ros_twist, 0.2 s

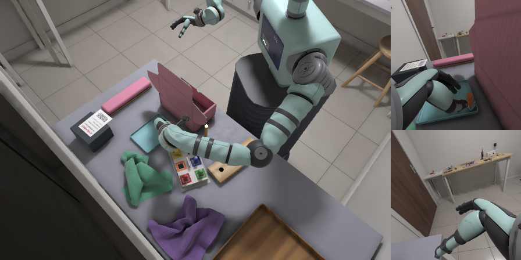R 413 -333 155, 81 24 -54, 17 -97 -18, 81, tips 13 -10 103, 18 89 104, 3 90 105. L 552 129 85, -38 -41 -83, -73 69 0, 26, tips 13 -20 105, 18 -58 106, 3 -58 106. Base. Camera 607 702 988, -15 -49 -86, -97 25 3

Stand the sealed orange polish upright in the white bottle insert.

right_twist: {linear: {x: 0.000, y: 0.000, z: 0.000}, angular: {x: 0.00, y: 0.00, z: 0.00}}
right_gripper: {position: 0.081}
right_thumb: {thumb_x: 0.000, thumb_y: 0.000, thumb_z: 0.000}
right_index: {index_x: 0.000, index_y: 0.000, index_z: 0.000}
right_middle: {middle_x: 0.000, middle_y: 0.000, middle_z: 0.000}
left_twist: {linear: {x: -0.031, y: -0.029, z: -0.018}, angular: {x: 0.00, y: 0.00, z: 0.00}}
left_gripper: {position: 0.026}
left_thumb: {thumb_x: 0.000, thumb_y: 0.000, thumb_z: 0.000}
left_index: {index_x: 0.000, index_y: 0.000, index_z: 0.000}
left_middle: {middle_x: 0.000, middle_y: 0.000, middle_z: 0.000}
cmd_vel: {linear: {x: 0.000, y: 0.000}, angular: {z: 0.00}}
